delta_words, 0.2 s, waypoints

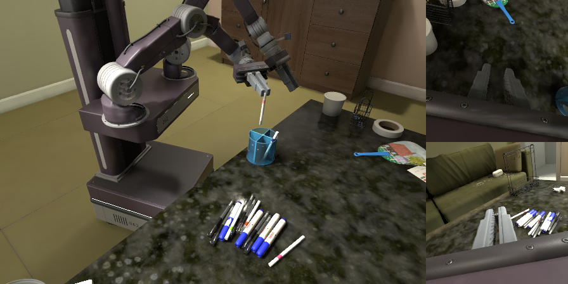R 161 379 829, 26 14 -95, -97 3 -26, 8. L 314 460 1043, 54 73 -42, -61 -1 -79, 24. Camera 633, 0 57 82, 100 0 0

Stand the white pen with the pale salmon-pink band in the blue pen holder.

R right 8 down 3 away 8 tipnear 4 ccw 2 tipleft 1 close 8 L right 0
